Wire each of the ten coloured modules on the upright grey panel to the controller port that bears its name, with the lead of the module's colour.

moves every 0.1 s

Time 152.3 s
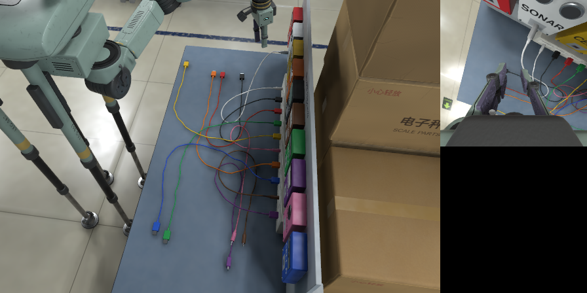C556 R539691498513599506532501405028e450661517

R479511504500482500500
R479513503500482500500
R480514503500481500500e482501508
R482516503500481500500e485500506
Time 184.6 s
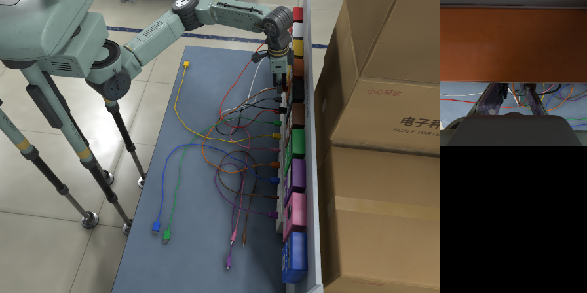C556 R552699446518598498487500401019e474666501

R503500500500500499500
R499500501500500501500
R498500501500500501500
hold
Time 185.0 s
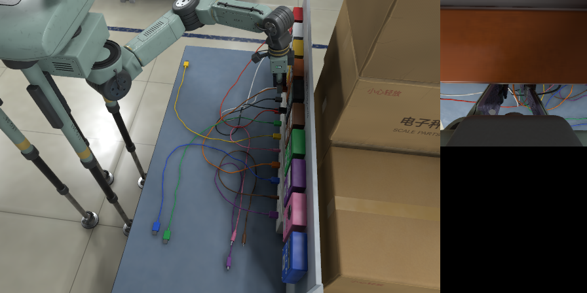C556 R552699446517598498487500401019e474666501

hold
R500500500500500500500
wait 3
R499500500500500500510
R499500500500500500509
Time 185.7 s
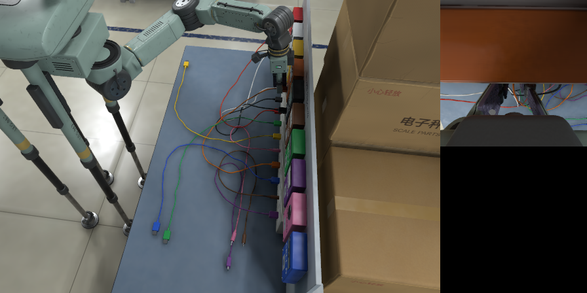C556 R552699446517598498487500401019e474666501

hold
hold
hold
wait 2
R494492501500500501500
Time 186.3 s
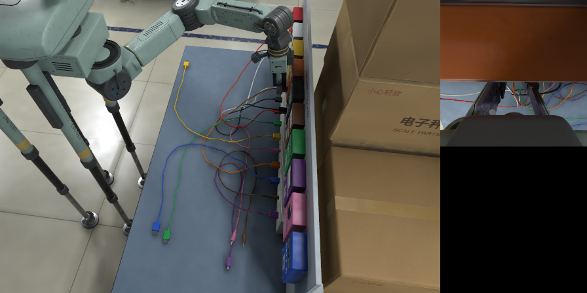C556 R552699446517598498487500401028e474666501

R487484502
R480478503
R475477504
R477481503e487489508
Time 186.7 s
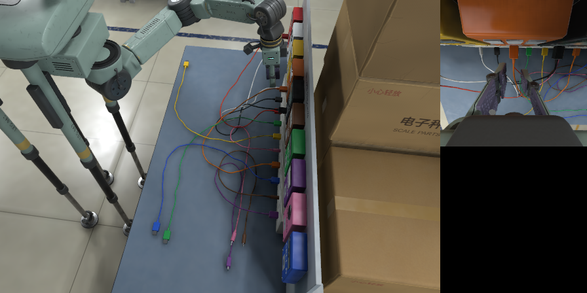C556 R545692447517599498487500401028e470662504

R484487502
R492494501500500501500
R498499500
hold
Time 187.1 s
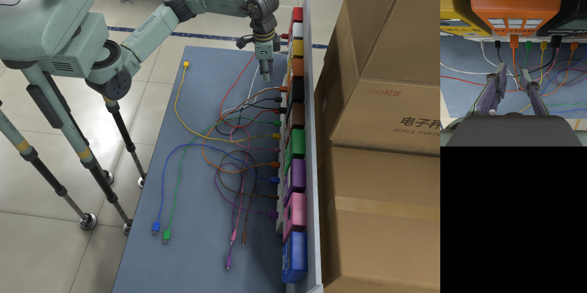C556 R539687448516599498487500401028e467660505

hold
R500500500
hold
B500498500
B499493500
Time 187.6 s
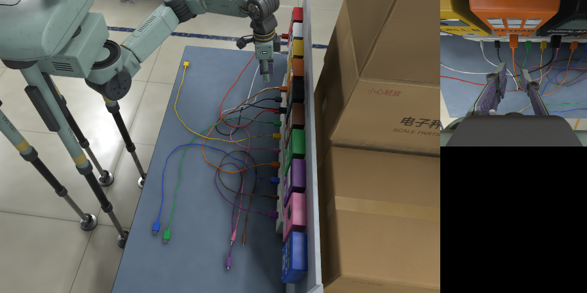C556 R539687447516599498487500401028e467660505

B497485500
B496477500
B495471500
B494467500
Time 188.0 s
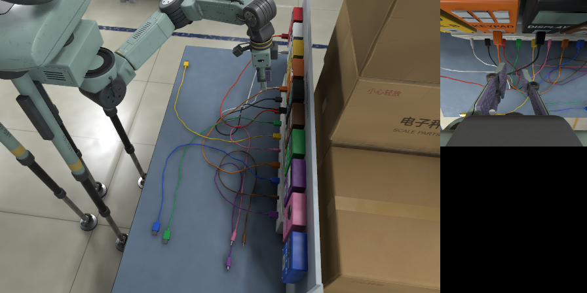C556 R536687437516599498487500401028e464660496

B493463501
B493462501
B493463500
B494466500
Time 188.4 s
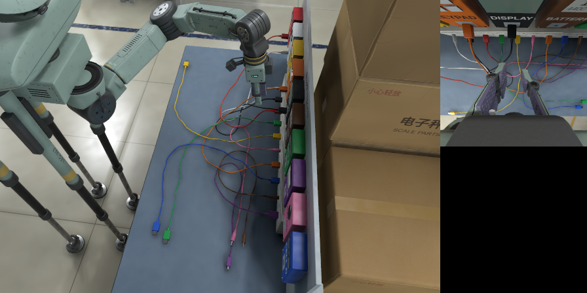C556 R531687423516599498487500401028e459660480

B495470501
B496475501
B496482500
B498490500
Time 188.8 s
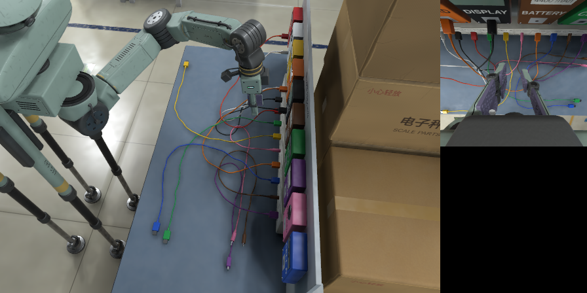C556 R527687412516599498488500401028e455660470

hold
hold
hold
hold
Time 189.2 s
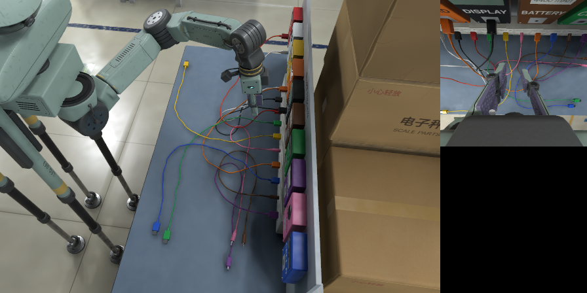C556 R527687412516599498488500401028e455660469

hold
hold
R493504511500496500500
R486508523500491500500e480502517
R480511534500487500500e465493523
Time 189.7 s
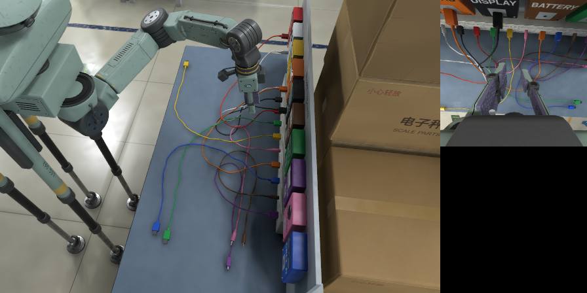C556 R525689417516599499494500400028e451661473

R476513540500484500500e459493524
R474514542500483500500e459502524
R473515544500483500500e460507522
R474515544500483501500e462508519
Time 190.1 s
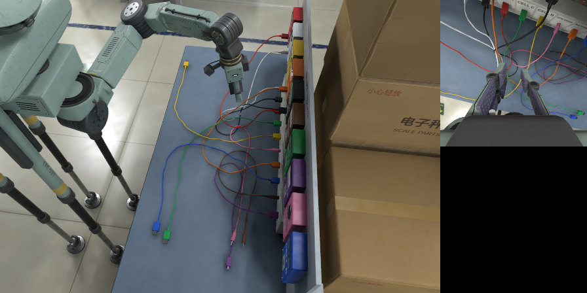C556 R514695435517599503519500402028e433661483

R473515544500483501500e460508517
R473515543500483500500
R473515544501482500500
R474514544500483501500
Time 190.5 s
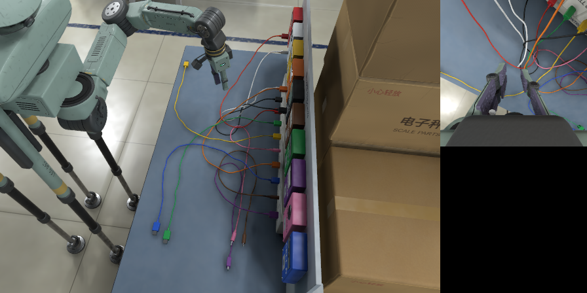C556 R503701452516599507541499409028e415665490

R475514542500483501500e464508507
R474515543501483501500e463506505
R473515544501483500500e463507503
R473515544500483500500e466508501
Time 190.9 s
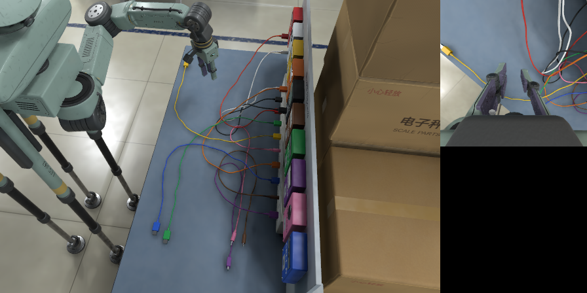C556 R490708474513599511566500425028e398669493

R474514542500483500500
R473515543501483500500
R473515543501483500500
R474514543500483501500e474505497
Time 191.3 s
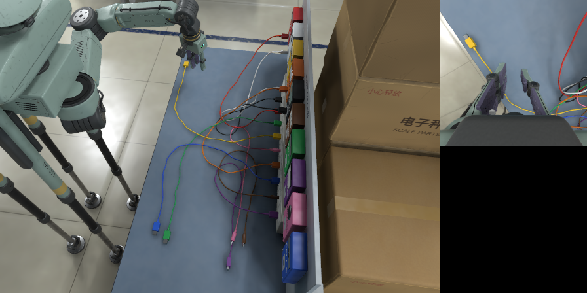C556 R480714491510599514581500442028e385674493

R474514543500483501500
R474515542501482500500
R474517542501482500500
R478522536500483500500e486507497
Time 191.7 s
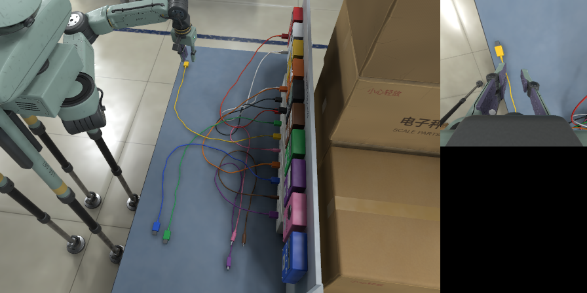C556 R467722512506599516595500469028e376677492

R482528530500483500500e489511498
R490526516501489500500e496513500
R497523505501494500500e497511500
R501513499
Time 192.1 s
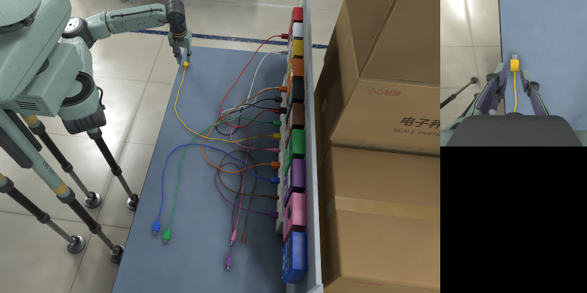C556 R462732520503599516599500485028e373682491

hold
hold
R500500500
hold
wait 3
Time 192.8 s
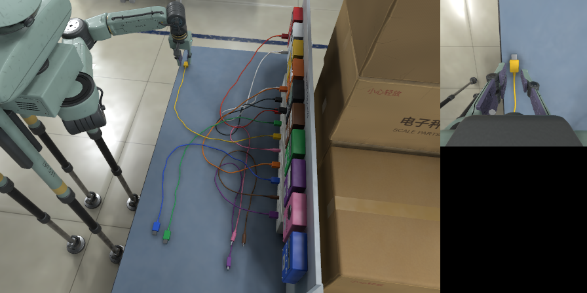C556 R462734520503598517599500486028e373683491

R501506499500499500500
R501513498500498500500
R501515499
R500511500
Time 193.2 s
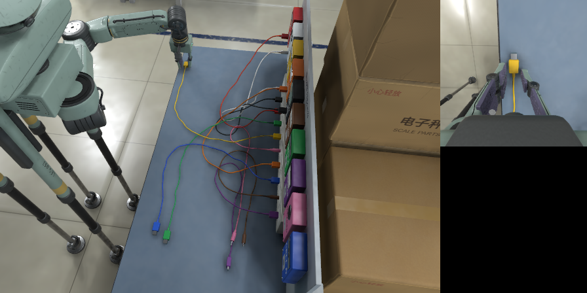C556 R463739520502598517599500488028e373685491

R500507500
hold
R500501500500500500472
hold
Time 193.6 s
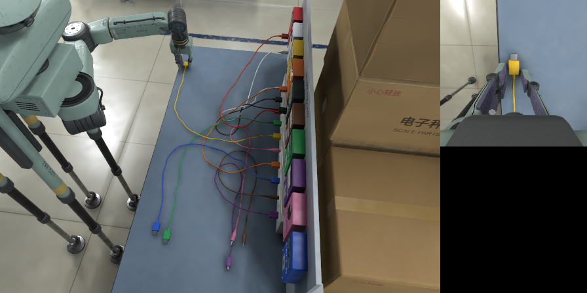C556 R463740520502598517599500488028e373686491

hold
R501501500
hold
hold
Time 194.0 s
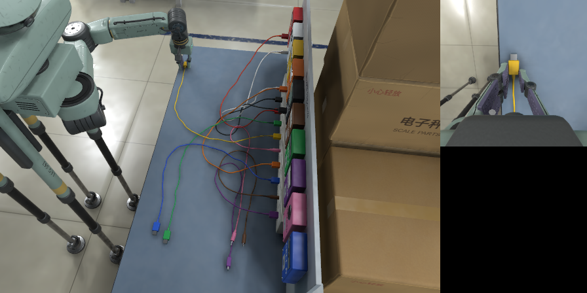C556 R463740520502599517599500488019e373686491

hold
hold
R501489500500501500500
R501476500500503500500e502485500
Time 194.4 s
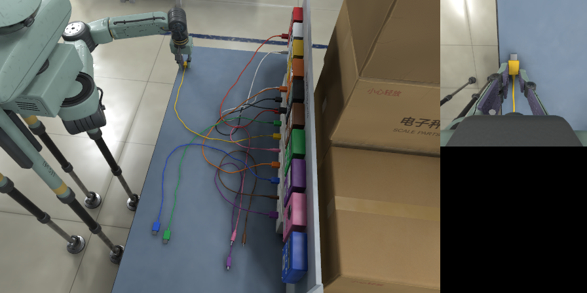C556 R463739520502598517599500487019e373685491

R503466498500508500500e503481500
R508463495500514500500e504482500
R518466489500518500500e512485502
R526474483500518500500e520489504
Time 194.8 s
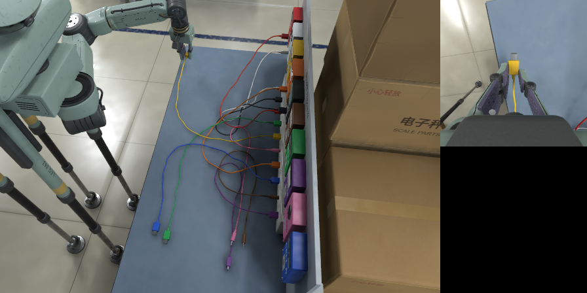C556 R467723517506598516595500469019e376678492

R532479479500518500500e524489504
R534481477500519500500e527491504
R535482477500519500500e528491503
R536482476500518500500e531490502
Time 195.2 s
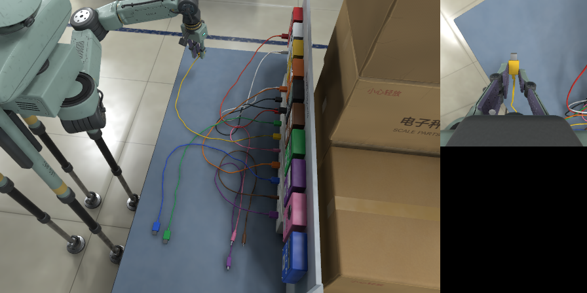C556 R482714507510599514582500443019e388673493

R537483476500518500500e532492501
R538482475500519499500e534492500
R537482476500519499500e534491498
R536482476500518500500
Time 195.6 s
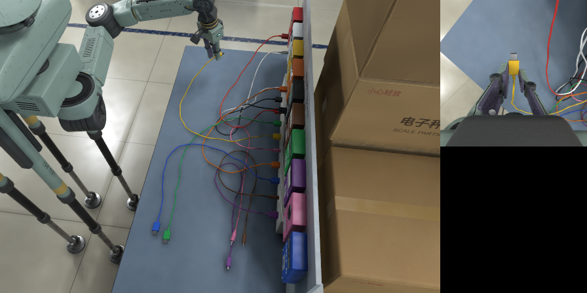C556 R498707496513599511563500422019e403669493

R537482476500518500500
R537482476500518499500
R536482476500518499500e536490491
R536482476500519500500e534490489
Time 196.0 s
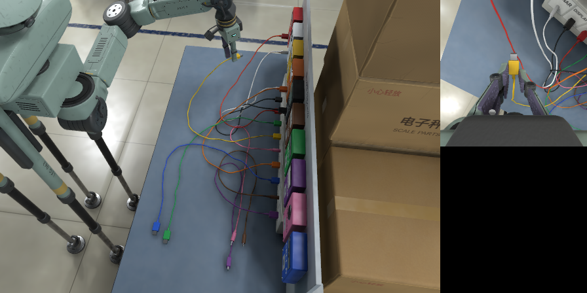C556 R514698485516599506539500408019e419666490

R536484476500519500500e536492487
R537488478500518499500e536495486
R539494481500518499500e537498484
R540501484500519499500e537502483
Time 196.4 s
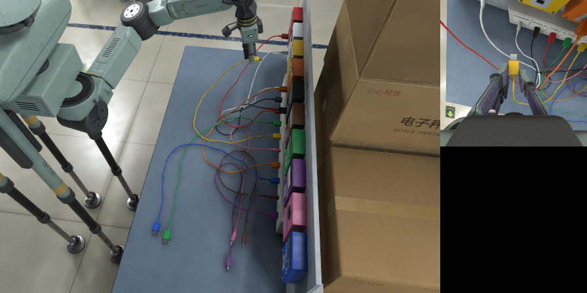C556 R529693476517599502514500401019e436663483

R539510490501517499500e534506483
R537515494501515499500e531508483
R529514497500510499500e525508486
R521510498500505499500e518504489
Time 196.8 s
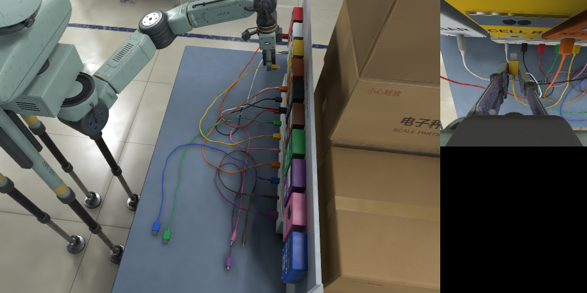C556 R546698472517599497488499401019e450666475

R511505500
hold
hold
hold
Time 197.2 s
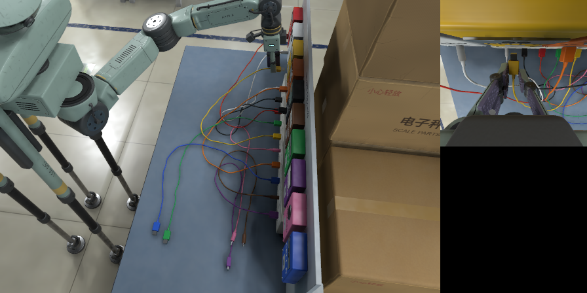C556 R549699471517598498487500401019e452666473

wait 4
R501500499
R504500499
R505500499
R505500499
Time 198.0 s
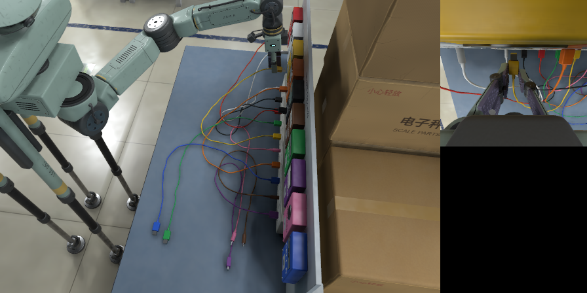C556 R550699471517598497487500401019e453666472

R506500499
R506500498
R506500498500500499500
R506500499500500498500
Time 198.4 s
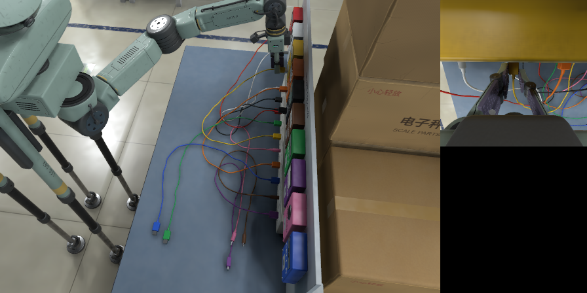C556 R552699470517598497487500401019e456666471

R506500498
R507500498500500498500
R507500497
R508500497
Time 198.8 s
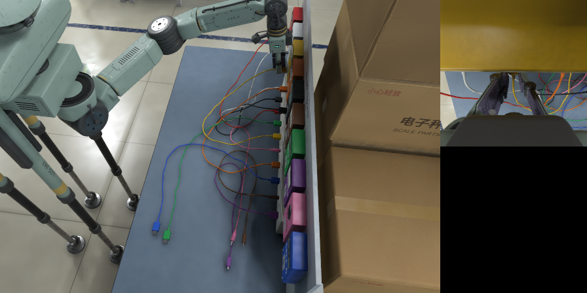C556 R554699470518598498488500401019e457666470

R510500497500501498500
R511500497500501497500
R508500497
hold
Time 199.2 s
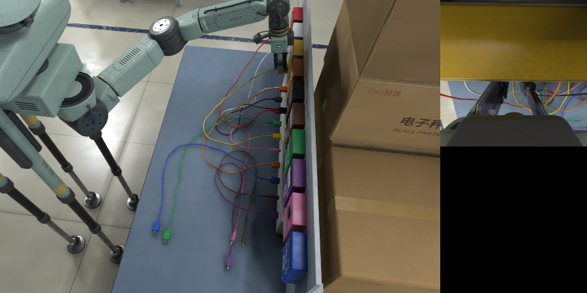C556 R555699470518598498487500401019e458666468

hold
R503500499500500499500
R499499501500500501500
R498499501
hold
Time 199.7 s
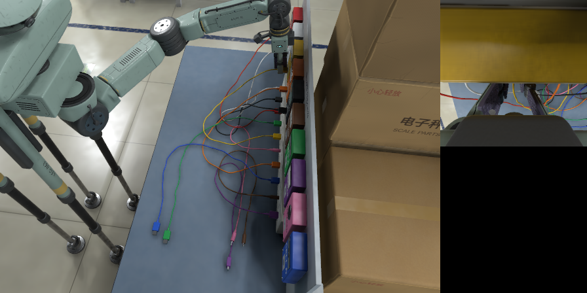C556 R555699470517599498487500401019e459666468

hold
R500499500
hold
hold
hold
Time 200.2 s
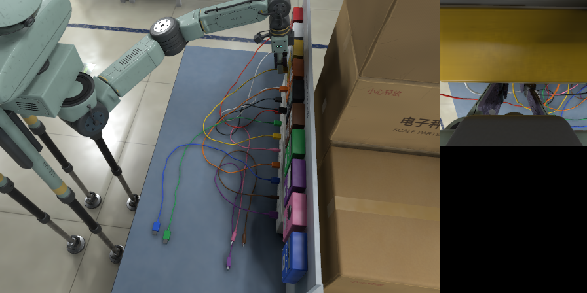C556 R555699470517599498487500401019e459666468

R499499501500500500510
R499499501500500500509
hold
hold
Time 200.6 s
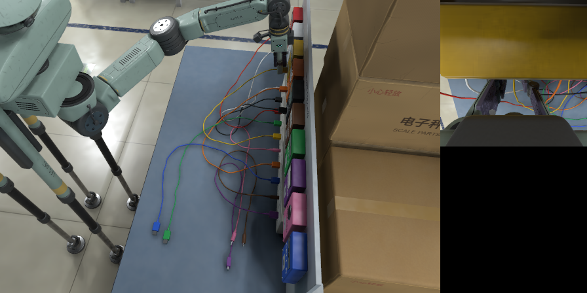C556 R555699471517599498487500401028e458666468

R500501499
hold
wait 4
R501500499
hold
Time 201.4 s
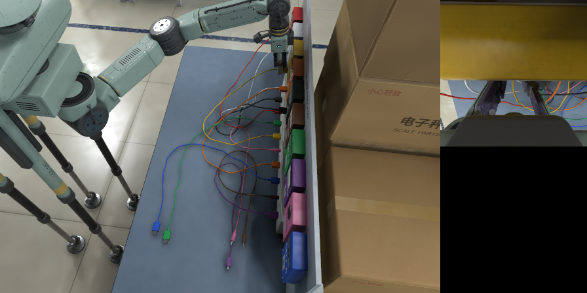C556 R555699470517599498487500401028e459666468

hold
hold
R491490502500501500500
R481479502500502500500
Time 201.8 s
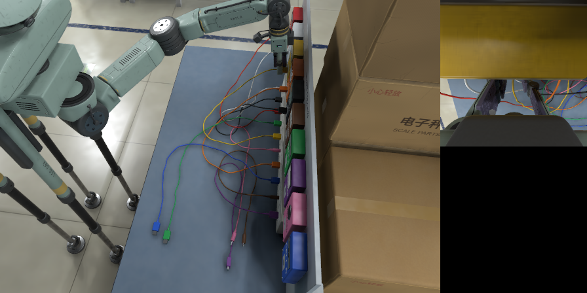C556 R554698470517599498487500401028e458666469

R472473496500506500500
R469475486500511501493
R474484469500514501500e484491510
R484493455500514501500
